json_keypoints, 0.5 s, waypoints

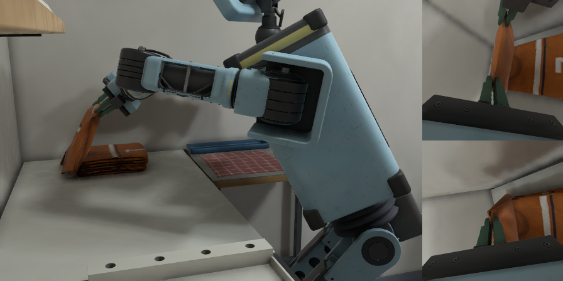R 739 -234 1008, 76 23 -61, -54 -30 -79, 6. L 661 -100 1011, 84 -11 -53, -54 -29 -79, 6. Base. Camera -13 1209 1251, 23 -95 -23, -97 -23 -1
{"right": {"points": [648.1, -262.0, 1081.1, 746.2, -230.3, 1018.3, 732.2, -238.2, 997.8]}, "left": {"points": [560.2, -86.6, 1074.3, 654.1, -103.8, 1000.3, 668.0, -96.2, 1020.9]}, "base": [0.0, 0.0, 0.000]}

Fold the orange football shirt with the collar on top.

{"right": {"points": [647.9, -260.1, 1082.5, 746.2, -229.0, 1020.0, 733.4, -236.5, 1000.8]}, "left": {"points": [559.8, -86.7, 1074.4, 654.6, -103.4, 1001.7, 667.1, -96.7, 1020.2]}}
